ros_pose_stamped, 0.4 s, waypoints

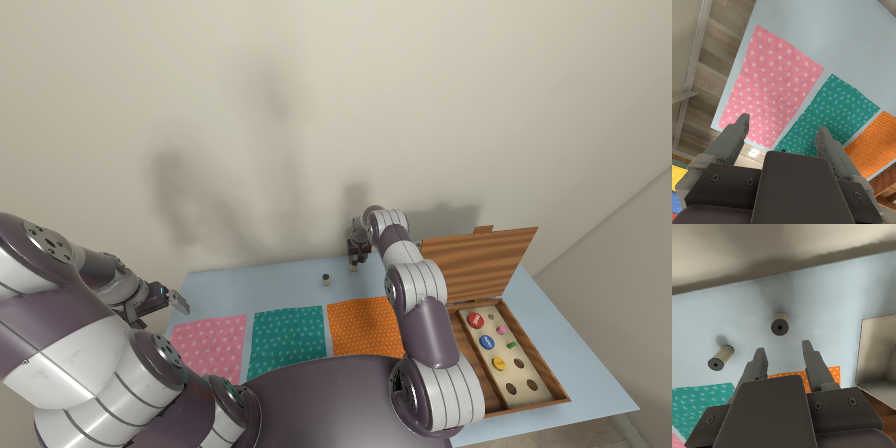R 566 -178 112, 1 0 -100, 1 -100 0, 51. L 308 406 333, 1 0 -100, 34 -94 0, 94. Base. Camera 23 -10 929, 68 -9 -73, -14 -99 0
right_pose: {position: {x: 0.5664, y: -0.1782, z: 0.1124}, orientation: {x: -1.000, y: -0.005, z: -0.005, w: 0.001}}
right_gripper: {position: 0.0505}
left_pose: {position: {x: 0.3079, y: 0.4064, z: 0.3330}, orientation: {x: -0.985, y: -0.172, z: -0.003, w: 0.001}}
left_gripper: {position: 0.0940}
base: {forward: 0.0000, left: 0.0000, turn_left: 0.000}

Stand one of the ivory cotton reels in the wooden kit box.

right_pose: {position: {x: 0.5786, y: -0.1761, z: 0.1114}, orientation: {x: -1.000, y: -0.005, z: -0.013, w: -0.001}}
left_pose: {position: {x: 0.3074, y: 0.4062, z: 0.3332}, orientation: {x: -0.985, y: -0.172, z: -0.003, w: 0.001}}
base: {forward: 0.0000, left: -0.0002, turn_left: 0.000}
